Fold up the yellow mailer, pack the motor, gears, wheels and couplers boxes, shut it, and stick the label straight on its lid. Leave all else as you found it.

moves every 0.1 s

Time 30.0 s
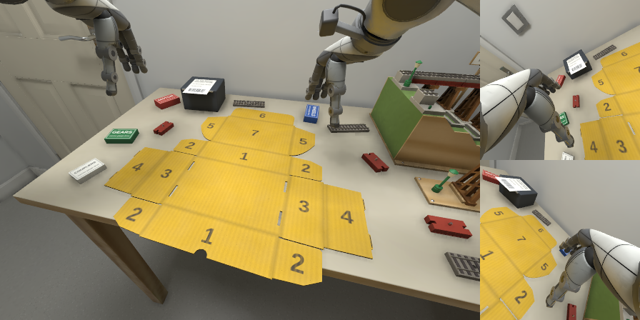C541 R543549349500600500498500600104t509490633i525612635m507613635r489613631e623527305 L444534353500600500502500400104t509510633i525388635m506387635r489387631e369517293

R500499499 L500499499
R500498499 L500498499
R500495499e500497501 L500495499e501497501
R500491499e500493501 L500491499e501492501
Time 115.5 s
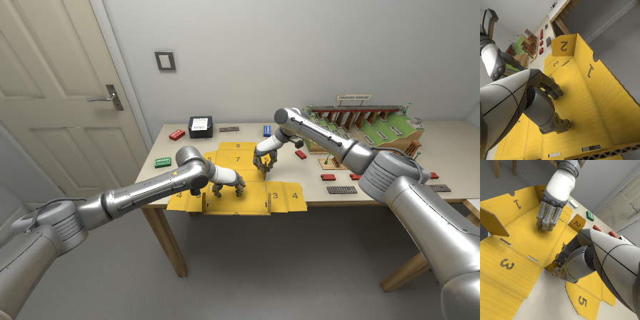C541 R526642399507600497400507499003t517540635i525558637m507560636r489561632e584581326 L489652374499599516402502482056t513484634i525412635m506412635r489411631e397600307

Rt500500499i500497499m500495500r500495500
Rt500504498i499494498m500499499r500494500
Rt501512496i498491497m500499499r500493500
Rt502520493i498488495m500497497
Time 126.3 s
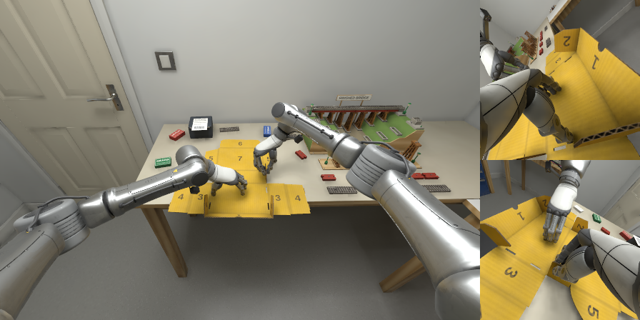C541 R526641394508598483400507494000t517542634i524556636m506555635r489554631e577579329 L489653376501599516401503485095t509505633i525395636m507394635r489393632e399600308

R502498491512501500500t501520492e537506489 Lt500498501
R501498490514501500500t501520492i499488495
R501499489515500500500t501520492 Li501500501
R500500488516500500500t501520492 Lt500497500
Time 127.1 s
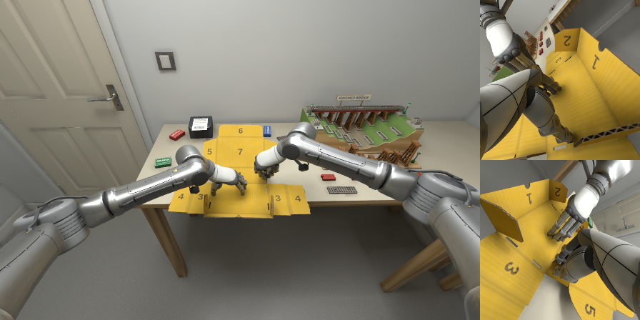C541 R526641387510595531401511499000t517542634i525556636m506556635r489554631e606586314 L489653376501599516401503485094t510505633i525394636m507395635r489393632e398600308

R500503487516499500500t501520492 Lt500492501m500502500
R499504488517499500500t501520492 L499511499t500494501i499503500
R499505488516500500500t500520492 Lt500495501i499502500m500499500
R499505489513500500500t500520492 Lt500496501
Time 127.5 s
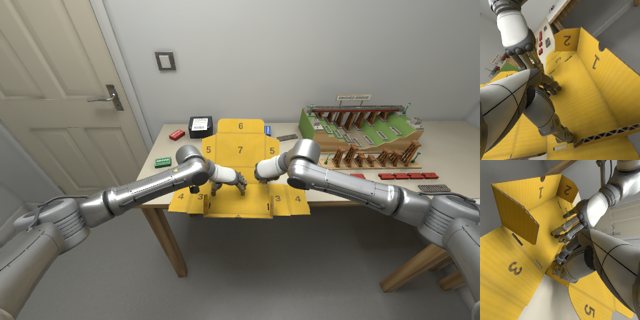C541 R525642384510586550401511501000t517542634i525556636m506556635r489554631e613594306 L489653376500599516401503485094t510505633i525394635m507396635r489393632e398600308

R500505491510500500500t500520492 Li499501501m500498500
R500505491507500500500t500520492 Lt500497501
R499504493505500500500t500520492
R499503496t500520492m500497498
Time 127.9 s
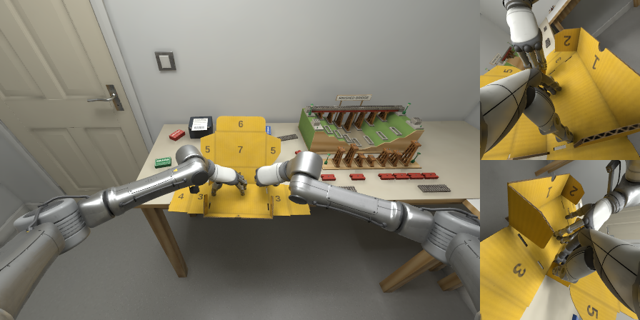C541 R525643382510579561401510502000t517542634i525556636m506555635r489554631e614600300 L489653376501599516401503486094t510505634i525394636m507394635r489393632e398600308

Rt500520492 Lt500495500i499502500
Rt500520492 Lt500492501i499503500m500501500
Rt500520492 Lt500491501i499504500m500502500
R500503496499503500500t501524490i497486494m500495498 Lt500493501i499503500m500501500
R500505493499510502500t501525489 Lt500495501
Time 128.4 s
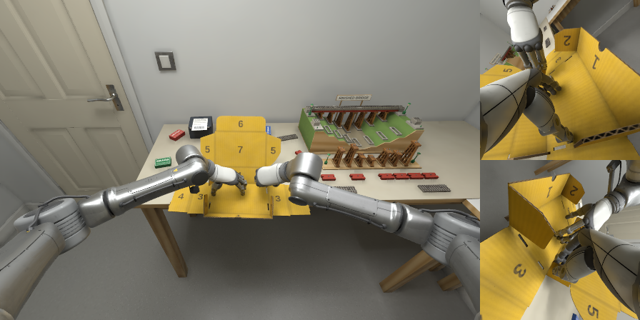C541 R525643381510579561401510503000t517542634i525556636m506556635r489554631e614601299 L489653376500599516401503485094t510505634i525394635m507396635r489393632e398600309

R500506492497514504500t501525489 Li499502501m500499500
R500507493494513504500t501526489 Lt500496501
R500508494491510503500t501526489r500495498 Lt500497501i499501501
R501509496488506502500t501526489i497488495
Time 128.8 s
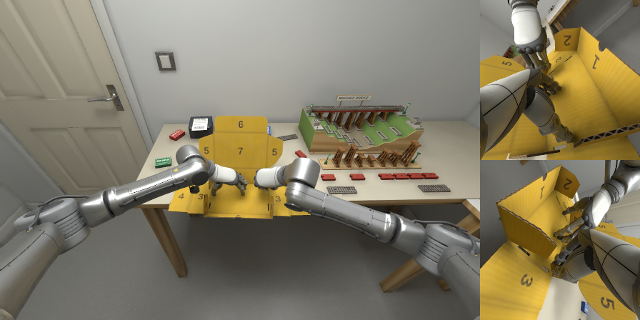C541 R525646379516584552402506521000t517541634i525555635m507556635r488556632e611607297 L489653376500599516401503486094t510504634i526394635m507395635r489393632e399600309

R501510498485503502500t501526489r500494497 Lt500498500m500499500
R502510499482502503500t501526489i497489495
R502509501482502504500t501526489 Lt500496500i499502500
R502509502482502503500t501526489r501495498
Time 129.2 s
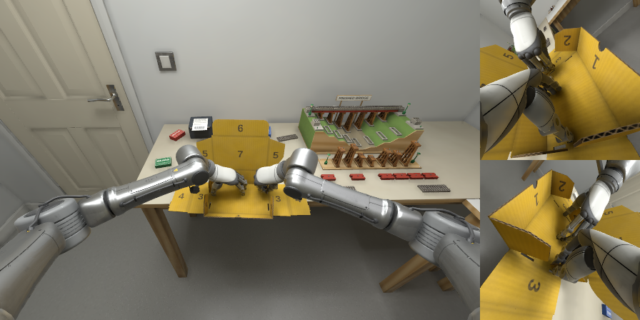C541 R525648378514593535403506521000t517541634i525555635m507556635r488556631e610602302 L489653376500599516401503486094t510504634i526394635m507394635r489393632e399600309

R503510503483502503500t501526489 Lt500497500
R503509503486502503500t501526489 Li499502501
R503510504488501502500t501526489i497488495 Lt500498501
R503513504489501502500t501526489 Li499501501
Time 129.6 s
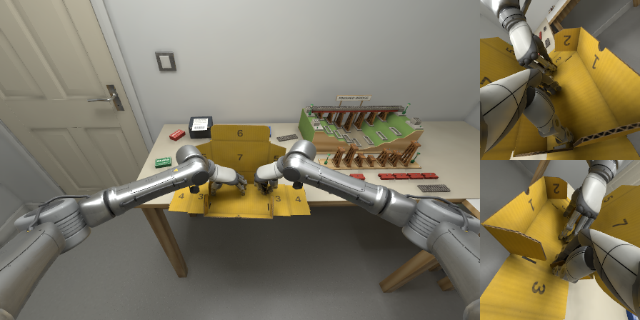C541 R525651377510599514403507521000t517542634i525555635m507556635r489556631e607598307 L489653376500599516401503486095t510504633i526393635m507394635r489393632e399600309

R503511504493501501500t501525489
R504510503496501500500t503525489i498486494m499492496r500497499
R504510503t503525489 Lt500496500i500502500m500501500
Rt503525489 Lt500494500i500503500
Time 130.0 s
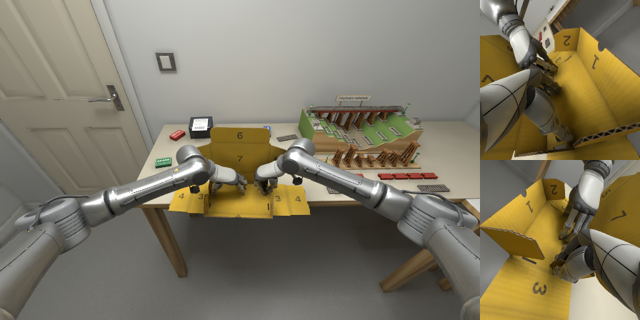C541 R525652378508600506402506521000t517542634i525555635m507556635r489556631e606598310 L489653377500599516401503486094t510504634i525394636m507394635r489393632e399600310

Rt503526489m499493497 Lt500493501i500504500
Rt503526489i495488494 Lt500494501i499504501
Rt503526489 L499509500t500496501i499503501
Rt503526489 L499506500t500497501i499502501
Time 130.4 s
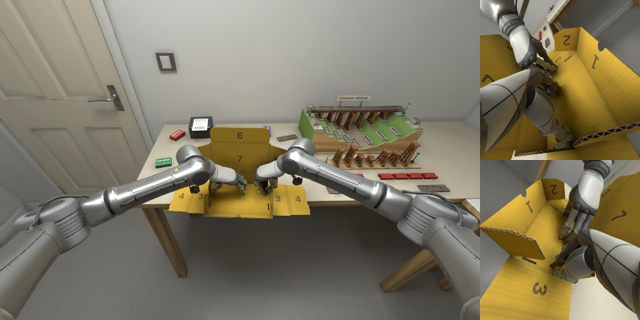C541 R525652378508600506403506521000t517541634i524554635m506555635r489556631e606598309 L489653377500599516401502486094t510504634i525393635m507395635r489393632e399600310

Rt503526489 L500504499m500499500
Rt503526489 L500504497500498502500t500499500
Rt503526489 L500504496500497501500
Rt503526489 L500504496499497501500t500499500
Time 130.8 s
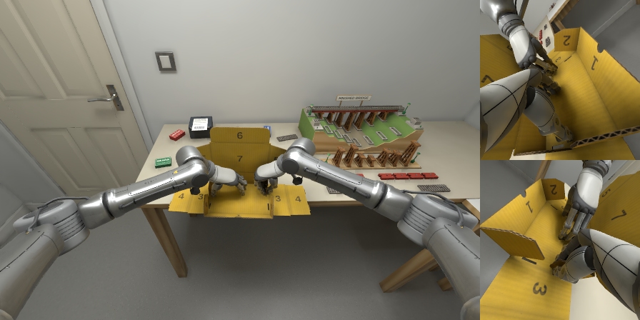C541 R525652378508600505402506521000t517541634i524554635m506555635r489556631e606597309 L489653375499599516401502483094t510503634i523393635m507394635r489393632e398600308

Rt503526489 L500504496499497501500
Rt503526489 L500504495
Rt503526489 L500499496500499501500t500493501i502506501m500505500r500508499
Rt503526489 L500489497t500485501i501510501m500507500
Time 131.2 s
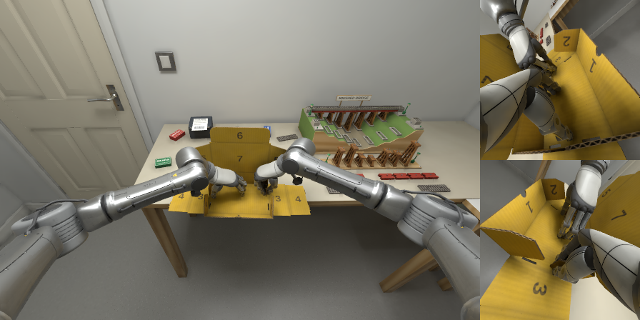C541 R525652378508600505402506521000t517541634i524554635m506555635r489555631e606597309 L488652373498599516402501480087t510500634i524396636m507397635r489397631e398601307

Rt503526489 L501476499t501479500i500513501m500509500
Rt503526489 L503467500500502500500t500482500i500510501m500506500r500503500
Rt503526489 L504464500499503500500t499508499i501496499m500501500
Rt503526489 L504462500499503500500t498511499i501496499m500502500r500505500
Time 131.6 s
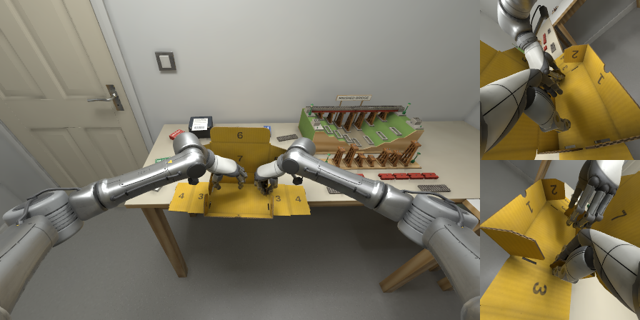C541 R525652378508600505402507521000t517541634i524554635m506555635r489555631e606597309 L489637373499599516401501483069t512488635i525403636m506403635r489402631e396595310

Rt503526489 L494471501499503496500t499507499i500500499m500505500r500508500
Rt503526489 L476488504498503491500t501496499i500507499m500509500r500510500
Rt503526489 L463500506497504488500t502491500i500510500m500511500r500511500
Rt503526489 L460505506496504486500t502490500i500511500m500511500r500511500
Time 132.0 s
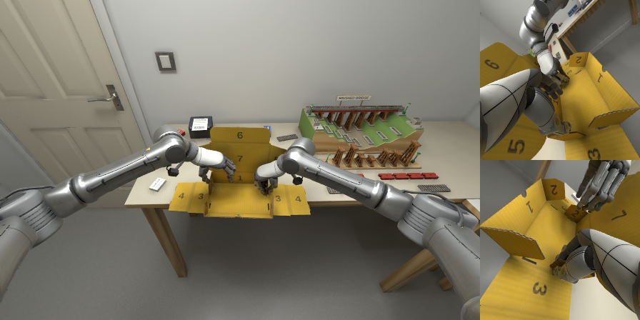C541 R525652378508600505402507521000t517541634i524554635m506555635r489555631e606597309 L479632375513598512402515489060t512487634i525410635m506413635r489414631e388591307

Rt503526489 L461505506496504486500t502489500i500511500m500510500r500505500
Rt503526489 L462504506496504487500i500510500m500505500r500505500
Rt503526489 L463504506496504487500t500498500i500505500m500503500
Rt503526489 L463504506496504487500t500498500i500503500
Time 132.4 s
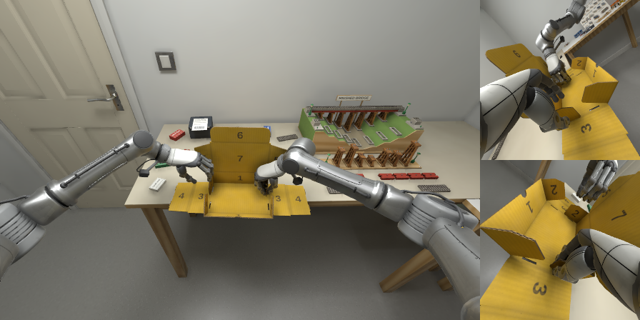C541 R525652378508600505402506521000t517541634i524554635m506555635r489555631e606597309 L463634377534594506406534493042t514479634i525420635m506420635r489420631e381593300

Rt503526489 L472511504497504490500t500497500i500502500m500502500
Rt503526489 L489523501498502495500t500500501i500501500m500501500
Rt503526489 L502530500t500499500i500501500
Rt503526489 L507527500
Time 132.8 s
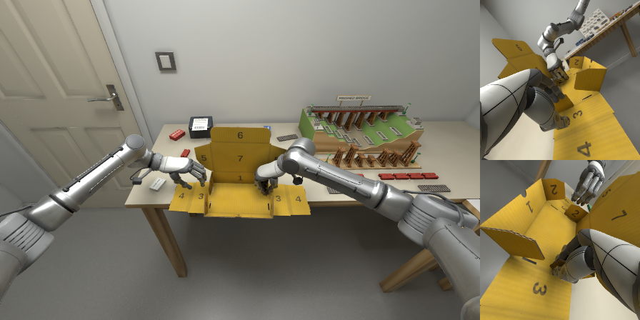C541 R525652378508600505402507521000t517541634i524554635m506555635r489555631e606597309 L458644378541591502409541494040t514478634i525422635m506422635r489421631e383599298

Rt503526489 L510518499
Rt503526489 L515508498
Rt503526489 L507501499i500499500
Rt503526489 L488497500m500499500
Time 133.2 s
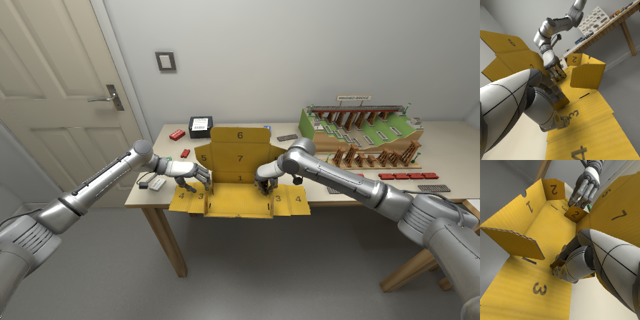C541 R525652378508600505402507521000t517541634i524554635m506555635r489555631e606597309 L461647377541591502409541494039t514477634i525422635m506422635r489421631e386602298

Rt503526489 L474495495501498497500t499503500i500496500m500496500r500497500
Rt503526489 L472497484502494492500t499507500i500493500m500493500r500493500
Rt503526489 L475499475502492488500t498510500i500491500m500490500r500490500e474512460
Rt503526489 L477499473503491486500
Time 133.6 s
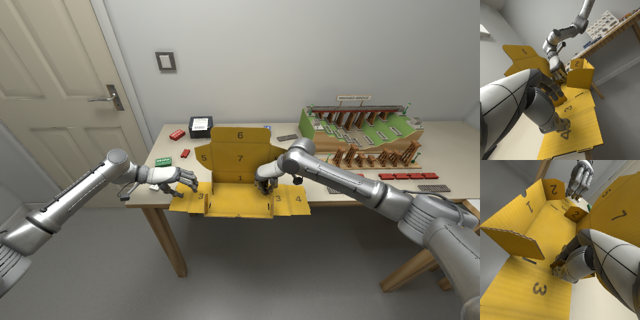C541 R525652378508600505402507521000t517541634i524554635m506555635r489555631e606597309 L449645370552585509416553488055t513484634i525414635m506414635r489413631e377604286

Rt503526489 L478500473503491485500
Rt503526489 L479500472503491485500
Rt503526489 L480501472503490485500
Rt503526489 L480503471503490486500
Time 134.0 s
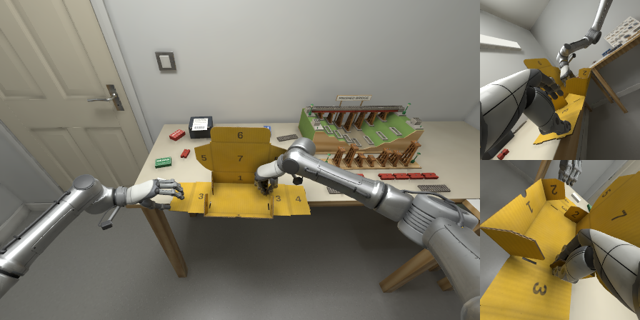C541 R525652378508600505402507521000t517541634i524554635m506555635r489555631e606597309 L440645358567571522432570479060t512487634i525412635m506411635r489411631e370612265

Rt503526489 L483509468503490486500
Rt503526489 L487518464504489487500e508525445
Rt503526489 L489523462505488488500e515526443
Rt503526489 L489524461506487488500e523527443
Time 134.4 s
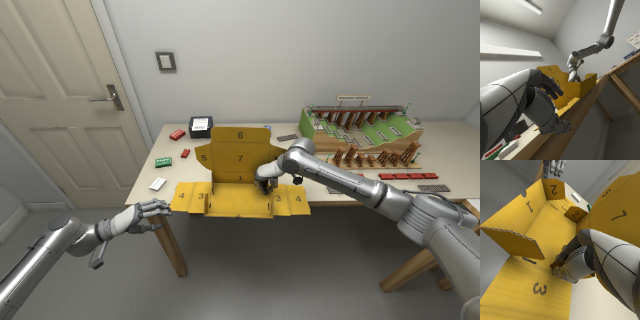C541 R525652378508600505402507521000t517541634i524554635m506555635r489555631e606597309 L434650345573558537448582475060t512487634i525412635m506411635r489411631e373622241

Rt503526489 L492519470505490491500
Rt503526489 L497510486
Rt503526489
Rt503526489
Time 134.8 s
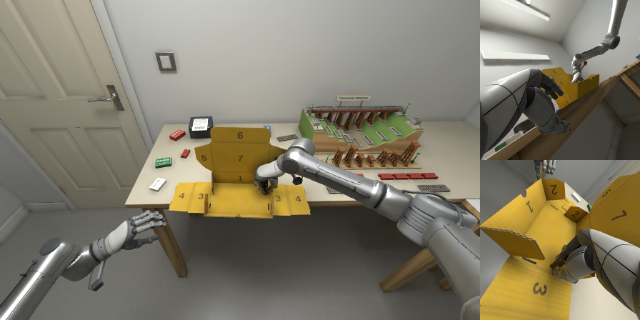C541 R525652378508600505402507521000t517541634i524554635m506555635r489555631e606598309 L432655338574550546457587474060t512487634i525412635m506411635r489411631e378628229

Rt503526489
Rt503526489
Rt503526489
Rt503526489 L502500501
Rt503526489
Rt503526489
Rt503526489
Rt503526489
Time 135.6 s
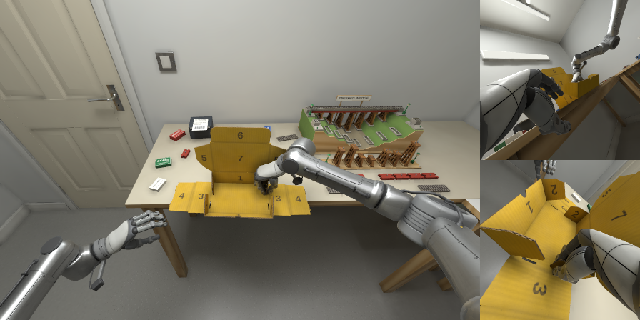C541 R525652378508600505402507521000t517541634i524554635m506555635r489555631e606597309 L432655338574550545457586474060t512487634i525412635m506411635r489411631e378628230

Rt503526489 L501502501500499499500
Rt503526489 L503518504504496494500
Rt503526489 L506533507507493490500
Rt503526489 L510533514507492490500
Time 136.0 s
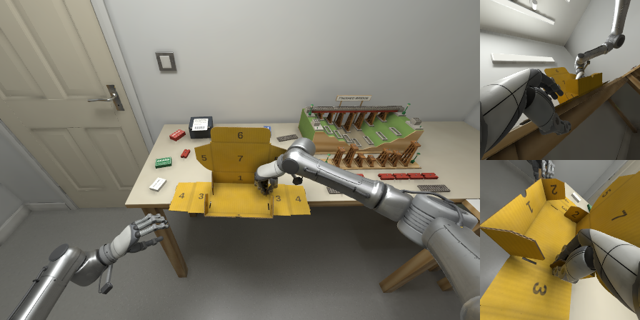C541 R525652378508600505402507521000t517541634i524554635m506555635r489555631e606598309 L433661340575544550463590476060t512487634i525412635m506411635r489411631e388635231

Rt503526489 L514525521505493492500e533519524
Rt503526489 L516515528503495496500e523511530
Rt503526489 L517506531502497499500i500499500e516506529
Rt503526489 L513491525500497500500e506502514
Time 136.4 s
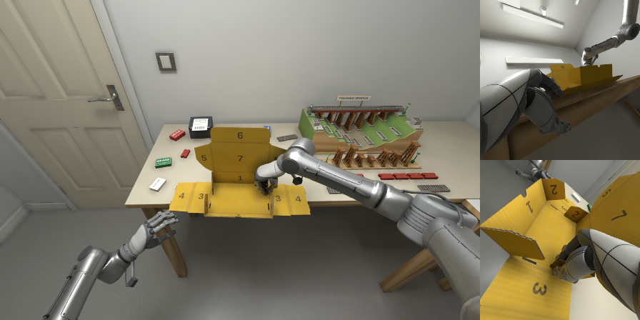C541 R525652378508600505402507521000t517541634i524554635m506555635r489555631e606598309 L438669350574532560475595480060t512487634i525412635m506411635r489411631e400641243

Rt503526489 L509479515498496502500t500501500m500499500r499499500e497499497
Rt503526489r500497499 L505473506t500503500i500497500m500497500r499496500e491496490
Rt503526489 L503473502499498502500t500501500i500498500m500498500r499497500e489496490
Rt503526489 L503476502499498501500t499504500i500495500m500496500r500493500e490496491
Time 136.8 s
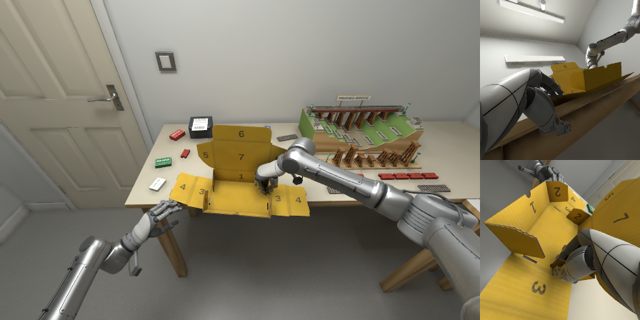C541 R525652378508600505403507522000t517541634i523554635m506554635r489554631e606597309 L442659356570534562474594477064t512489634i525409635m506409635r489410631e397640240

Rt503526489 L504479501499498501500t500501500i500499500m500499500r500495501e491496493
Rt503526489 L504480501499497501500t499505500i500496500m500496500r500491500e491495493
Rt503526489 L504482501499497502500t500502500i500499500m500498500r499494500e491495493
Rt503526489 L506486500499497501500t499505500i500495500m500495500r499491500
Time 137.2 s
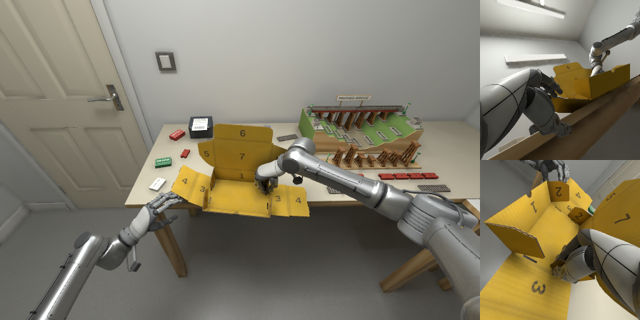C541 R525652378508600505403506522000t517541634i523554635m506554635r489554631e606597309 L443651357567537564473593474071t511493634i525406636m506406635r489404631e392637236

Rt503526489 L507490499499496501500t500501500i500499500m500498500r499494500
Rt503526489 L507491499499495501500t499504500i500495500m500496500r500491499
Rt503526489 L507491499500495501500t500502500i500498500r500494499
Rt503526489 L507492499500496500500t499505500i500495500m500493501r501492499
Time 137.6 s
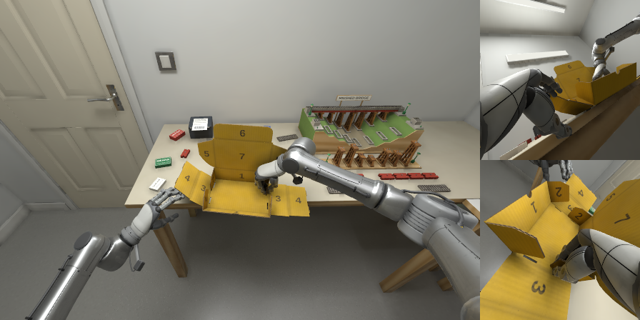C541 R525652378508600505403506522000t517541634i523554635m506554635r489554631e606597309 L445647356562539568474592471077t511496634i525402636m507403635r488397631e391637233

Rt503526489 L507492499500496500500t500502500i500499500r501496500
Rt503526489 L507491499500495501500t499505500i500496500m500491500r501495500
Rt503526489 L508491499499495501500t500502500i500498500r500502500
Rt503526489 L508491499499496501500t499505500i500495500m499489499r500501500
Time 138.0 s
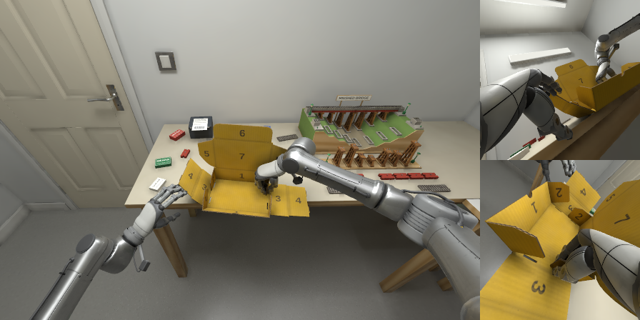C541 R525652378508600505403506522000t517541634i523554635m506554635r489554631e606597309 L448644356557540572475592469085t510500634i525399636m507399636r489392631e391637230

Rt503526489 L507491499500496501500t499507500i500493500m499486499r500498500
Rt503526489 Li500493500m499485499
Rt503526489r500498499 L502498500m500488499
Rt503526489 Lt500501500
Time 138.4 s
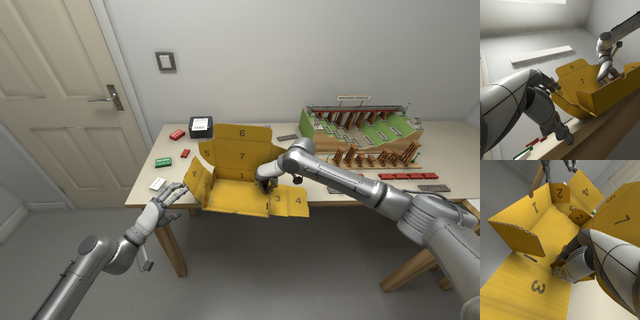C541 R525652378508600506403506522000t517541634i523554635m506554635r489553631e606597309 L449641356554541574476591468104t509507634i525390636m506385635r489390631e390636229

Rt503526489 Lm500496499r500499500
Rt503526489 Lm500499500
Rt503526489 L500499499499501500500i500501500m500502500r500503500
Rt503526489 L492497496498507502500t501497500i500504500m500508501r500507500
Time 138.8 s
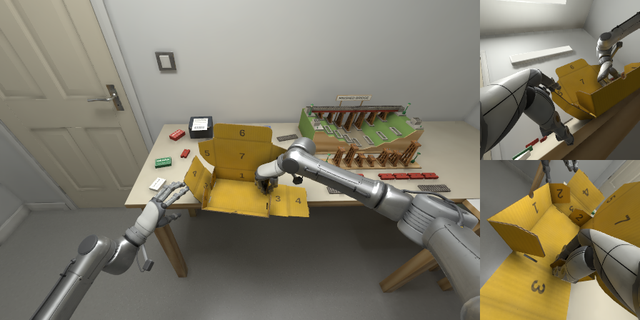C541 R525652378508600506403506522000t517541634i523554635m506554635r489553631e606597309 L449641356554541573476591467104t509508634i525390636m506383635r489390631e389636229

Rt503526489 L484495492496514504500t501493500i500507500m501512501r500510500e465476513
Rt503526489 L479494491495517504500t502490500i500509500m500514501r500510500e461470516
Rt503526489 L479494492495517505500t502490500i500510500m500512500r500511500e466471518
Rt503526489 L481493499494515507500t502490500i500510500m500511500r500511500e467468523
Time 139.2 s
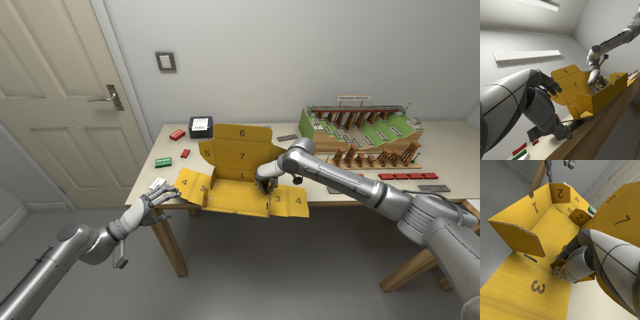C541 R525652378508600506403507522000t517541634i523554635m506554635r489553631e606597309 L442639351566549557463587469082t511498634i525401636m506399636r489403631e375625235

Rt503526489 L484492506493512510500t502490500i500510500m500511500r500506500
Rt503526489 L486491511492511512500t500499500i500499500m500501500r500501500
Rt503526489 L486491513492511513500t500492500i500502500m500502500r500501500
Rt503526489 L486491513492510513500t500499500m500502500r500502500
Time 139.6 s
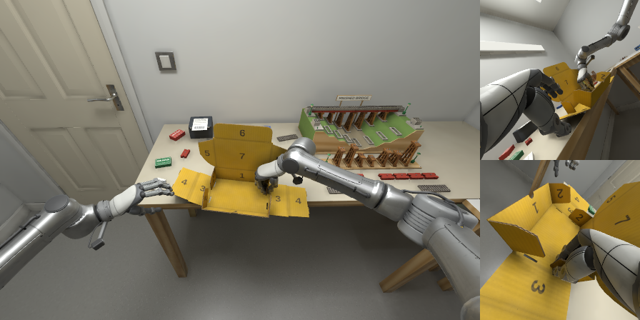C541 R525652378508600506403507522000t517541634i523554635m506554635r489553631e606597309 L435637355565565538443576468069t512491634i525406636m506405635r489408631e362608249

Rt503526489 L488491514492510513500t501497500m500505500
Rt503526489 L493491520493509514500t500499500i500503500m500505500
Rt503526489 L498492526494507515500t500493500m500501500e498468544
Rt503526489 L502493530494506516500t500499500i500500499m500501500e503470547
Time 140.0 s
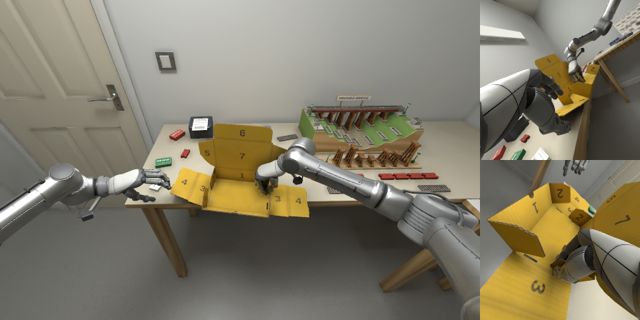C541 R525652378508600506403507522000t517541634i523554635m506554635r489553631e606597309 L431634363554581522425559470060t513486634i525410636m506411636r489411631e358593265

Rt503526489 L505493533494505516500t500499500i500500499m500501500e510476548
Rt503526489 L507493534494505516500t500503500i500501500e515478548
Rt503526489 L507493535495505517500
Rt503526489 L509495536495503516500
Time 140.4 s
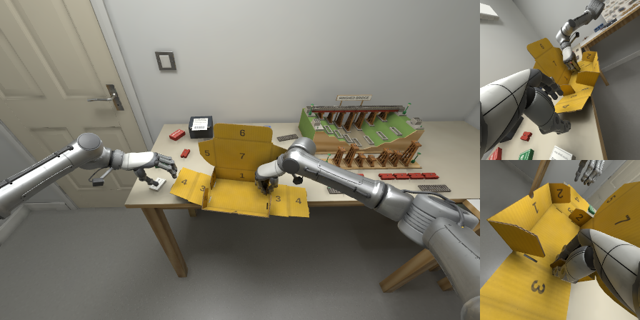C541 R525652378508600505403507522000t517541634i523554635m506554635r489553631e606597308 L432632377534593511411536472059t513486634i525411636m506411636r489411631e364583286

Rt503526489 L513497537495500515500
Rt503526489 L516500540496497513500
Rt503526489 L519502542497495512500
Rt503526489 L520504542497495513500
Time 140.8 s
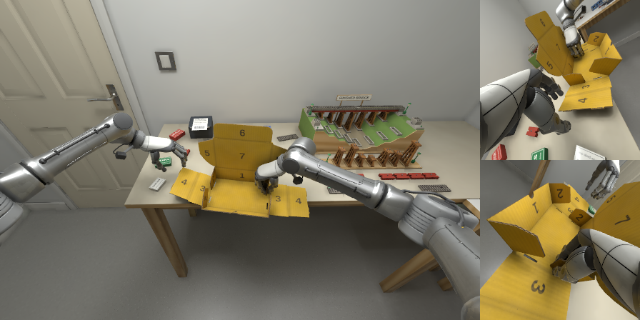C541 R525652378508600505403507522000t517541634i523554635m506554635r489553631e606597308 L436632392517598504407518469059t512487634i525412636m506411636r489411631e379578305

Rt503526489 L519503539497495512500e545487539
Rt503526489 L513501524498496507500
Rt503526489
Rt503526489 L501501499
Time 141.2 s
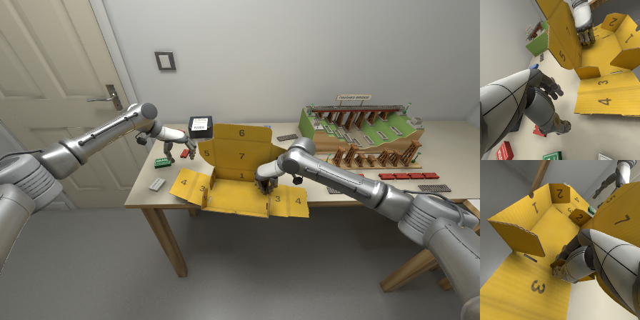C541 R525652378508600505403506522000t517541634i523554635m506554635r489553631e605597308 L441633405503600500407503463059t512487634i525412636m506411636r489411631e390574315

Rt503526489
Rt503526489 L501501499501500500500
Rt503526489
Rt503526489 L501509500
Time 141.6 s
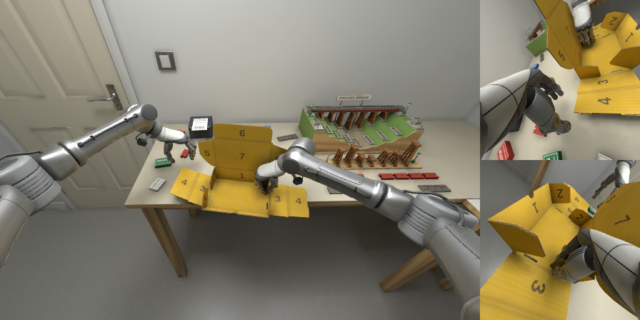C541 R525652378508600505403506522000t517541634i523554635m506554635r489553631e606597308 L441634405503600501407504463059t512487634i525412636m506411636r489411631e390575315

Rt503526489 L501526500
Rt503526489 L501533498
Rt503526489 L501527495
Rt503526489 L500516492
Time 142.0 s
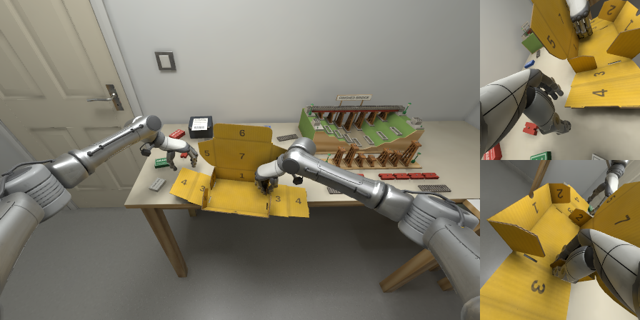C541 R525652378508600505403506522000t517541634i523554635m506554635r489553631e606597308 L441645404504600501407504463059t512487634i525412636m506411636r489411631e393581314

Rt503526489 L498506488
Rt503526489 L497500484500499500500
Rt503526489 L497499482500498500500
Rt503526489 L496499481e483499488
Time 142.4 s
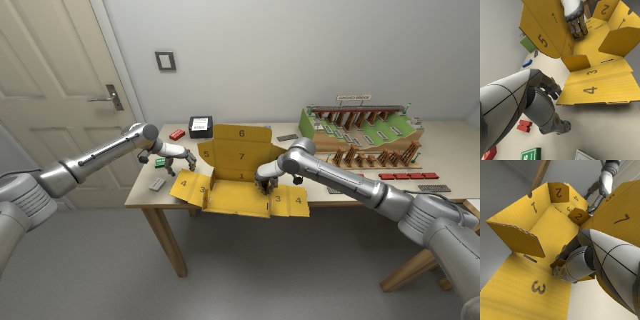C541 R525652378508600505403506522000t517541634i523554635m506554635r489554631e606597308 L440647398503600502408504461059t512487634i525411636m506411636r489411631e386582309

Rt503526489 L496500480500498500500e482497487
Rt503526489 L497500480
Rt503526489 L498500481499499500500
Rt503526489 L499500484499498500500
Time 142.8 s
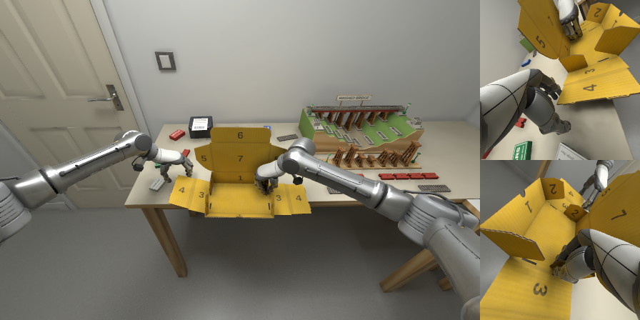C541 R525652378508600506402507521000t517540634i523553634m506555635r489555631e606597308 L438647390503600502409504459059t512487634i524411636m506411636r489411631e378581303

Rt503527489 L499500486
Rt503527489 L499490492
Rt503527489r500496498 L499471503500500500500i501501499
Rt503527489 L499464500501500498500
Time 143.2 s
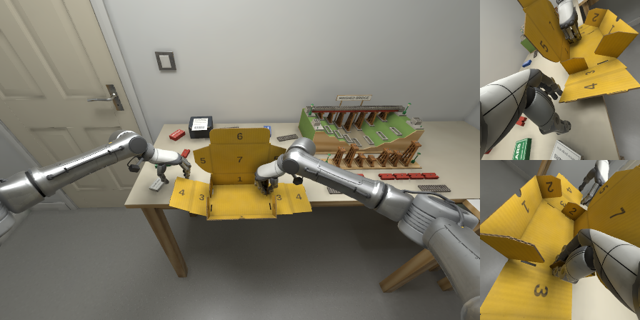C541 R525652378508599506402507521000t517540634i523553634m506555635r489556631e606597308 L438641388503600502410504458059t512487634i525411636m506411636r489411631e375579301

Rt503527489 L496472485503501494500
Rt503527489r500497499 L493486469504502489500
Rt503527489 L490497460505503486500i500500501
Rt503527489 L489503457506503485500e472507454
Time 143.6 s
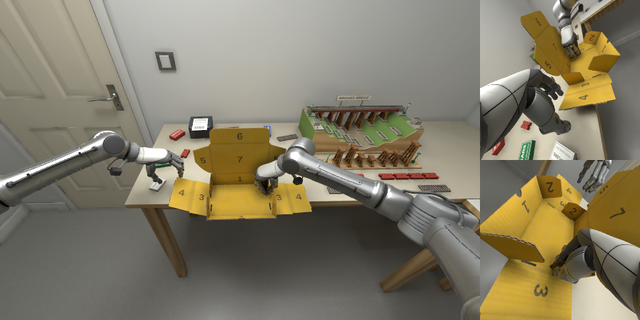C541 R525652378508600506402507521000t517540634i523553634m506555635r489556631e606597308 L435634376517598508410519461059t512487634i525412635m506411636r489411631e364578288

Rt503527489 L489504456506503485500
Rt503527489 L491505457506502484500
Rt503527489 L493509459506501484500
Rt503527489 L495513464507500484500
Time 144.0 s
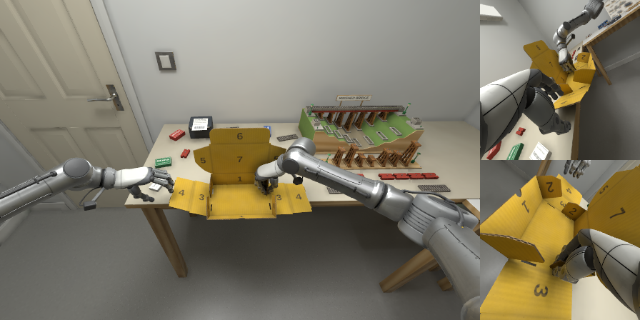C541 R525652378508600506402507521000t517540634i523553634m506555635r489556631e606597309 L432636358539590517416543466059t512487634i525412636m506411636r489411631e354583267

Rt503527489 L498518469507497484500
Rt503527489 L500521472507495485500
Rt503527489 L500522474507495485500
Rt503527489 L500522474507495484500e519546459
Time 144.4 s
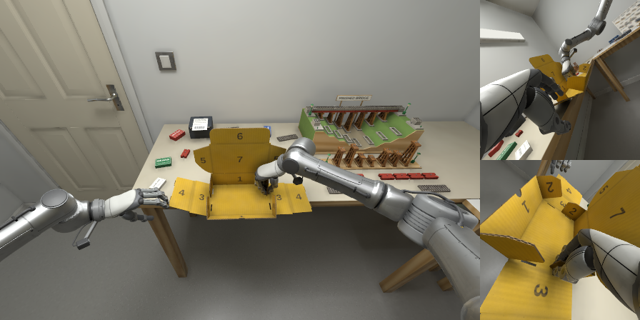C541 R525652378508600506402507521000t517540634i523553634m506555635r489556631e606597309 L431643346557577529430564468059t512487634i525412636m506411636r489411631e356599247

Rt503527489 L501522474507495484500
Rt503527489 L501522474507495485500
Rt503527489 L502522474508495485500
Rt503527489 L502516481506496488500
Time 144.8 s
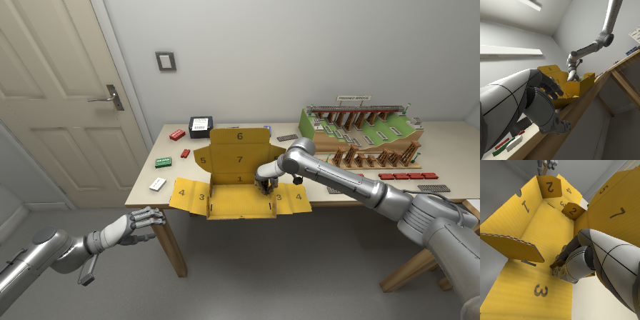C541 R525652378508600506402507521000t517540634i523553634m506555635r489556631e606597309 L432651335570557542450582472059t512487634i525412636m506411636r489411631e369618229

Rt503527489 L502508491e517517488
Rt503527489
Rt503527489 L501500500500500500500
Rt503527489
